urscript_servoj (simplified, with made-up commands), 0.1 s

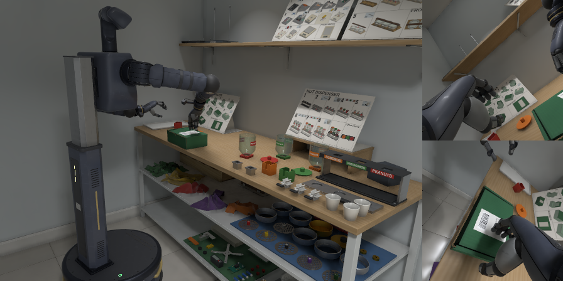R joints 81 32 -103 87 90 -44 -16, 553 -72 901, -3 -13 -99, 36 92 -14, 73, tips 15 4 124, 20 91 126, 4 93 126, -12 90 122, -28 92 108. L joints 9 54 -49 118 -68 -40 107, 527 191 971, 83 -16 -53, -51 17 -84, 42, tips 15 -18 124, 21 -76 125, 4 -75 125, -13 -75 122, -28 -79 110. Torso joints 756. Base. Camera -819 -1461 1354, 72 65 -26, 67 -74 2
right: servoj([1.4113, 0.5583, -1.7895, 1.5124, 1.5734, -0.7630, -0.2837])
right: rq_move(61)
right: set_thumb([0.015, 0.004, 0.124])
right: set_index([0.020, 0.091, 0.126])
right: set_middle([0.004, 0.093, 0.126])
right: set_ring([-0.012, 0.090, 0.122])
right: set_little([-0.028, 0.092, 0.108])
left: servoj([0.1568, 0.9427, -0.8494, 2.0622, -1.1878, -0.7064, 1.8650])
left: rq_move(143)
left: set_thumb([0.015, -0.018, 0.124])
left: set_index([0.021, -0.076, 0.125])
left: set_middle([0.004, -0.075, 0.125])
left: set_ring([-0.013, -0.075, 0.122])
left: set_little([-0.028, -0.079, 0.110])
set_torso([0.756])
set_base([0.000, 0.000, 0.0000])

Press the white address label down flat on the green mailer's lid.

right: servoj([1.4715, 0.6803, -1.7926, 1.6248, 1.6118, -0.8011, -0.3061])
right: rq_move(0)
right: set_thumb([0.015, -0.012, 0.122])
right: set_index([0.021, 0.106, 0.124])
right: set_middle([0.004, 0.107, 0.125])
right: set_ring([-0.012, 0.107, 0.122])
right: set_little([-0.028, 0.103, 0.103])
left: servoj([0.1591, 0.9434, -0.8494, 2.0662, -1.1800, -0.7071, 1.8571])
left: rq_move(24)
left: set_thumb([0.015, 0.008, 0.124])
left: set_index([0.021, -0.102, 0.125])
left: set_middle([0.004, -0.100, 0.126])
left: set_ring([-0.013, -0.097, 0.123])
left: set_little([-0.028, -0.101, 0.105])
set_torso([0.754])
set_base([0.000, 0.000, -0.0002])
